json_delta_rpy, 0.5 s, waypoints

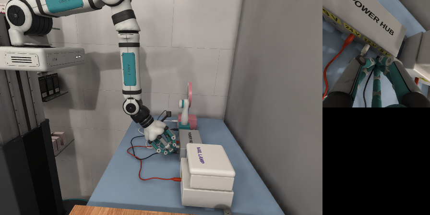R 625 -40 42, 65 -1 -76, -25 -95 -20, 8, tips 0 -12 146, 10 -4 145, 6 8 145, -6 11 146, -11 -5 146. Base. Camera 610 -741 467, -4 95 -32, 100 6 4

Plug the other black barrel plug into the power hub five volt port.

{"arm": {"position": {"x": 9.0, "y": 0.5, "z": 1.9}, "grip": 0.00, "thumb": {"thumb_x": 0.0, "thumb_y": 3.3, "thumb_z": -1.7}, "index": {"index_x": -4.5, "index_y": 2.0, "index_z": -2.6}, "middle": {"middle_x": -3.4, "middle_y": -4.3, "middle_z": -2.8}, "ring": {"ring_x": 2.9, "ring_y": -6.8, "ring_z": -3.9}, "little": {"little_x": 5.5, "little_y": 3.7, "little_z": -3.9}}, "base": {"forward": 0.1, "left": 0.0, "turn_left": 0.0}}
